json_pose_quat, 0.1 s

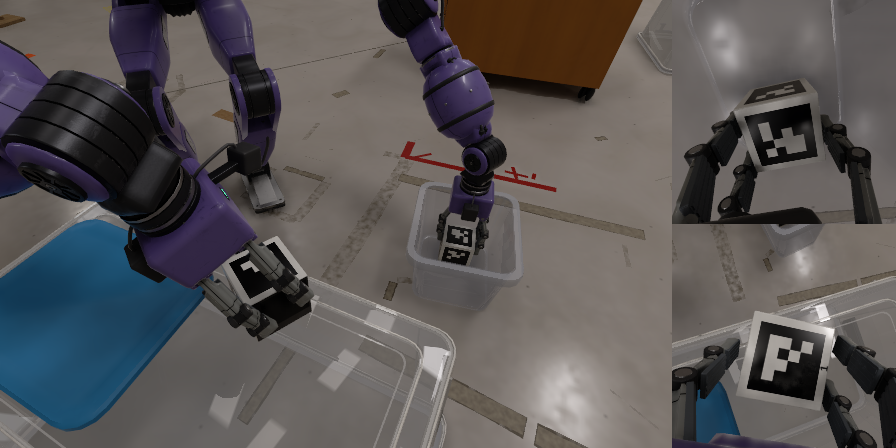R 675 29 415, -9 36 -93, 97 25 0, 98. L 450 529 72, 0 0 -100, -58 -81 0, 77. Camera 965 32 782, -67 22 -71, 33 94 -2
{"right": {"position": [0.675, 0.029, 0.415], "rotation": [0.151, -0.601, -0.776, -0.116], "gripper": 0.098}, "left": {"position": [0.450, 0.529, 0.072], "rotation": [0.001, -0.952, 0.307, 0.000], "gripper": 0.077}}

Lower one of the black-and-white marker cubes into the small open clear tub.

{"right": {"rotation": [0.151, -0.601, -0.776, -0.117], "gripper": 0.066}, "left": {"position": [0.449, 0.528, 0.071], "gripper": 0.096}}
